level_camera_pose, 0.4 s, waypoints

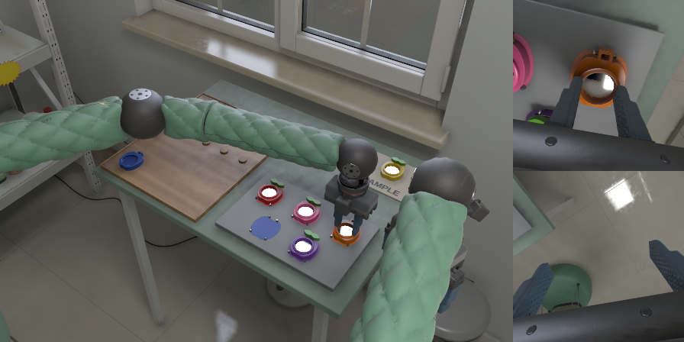R 243 729 529, 0 100 0, 57 0 -82, 110. L 191 947 846, -1 100 0, 79 1 -61, 37. Camera 995, -2 67 74, 100 2 0
R561682382500600500557500418110 L548737461499600500579501439037

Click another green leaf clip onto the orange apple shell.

R560681382500600500556500417110 L547736461500600500580500440037
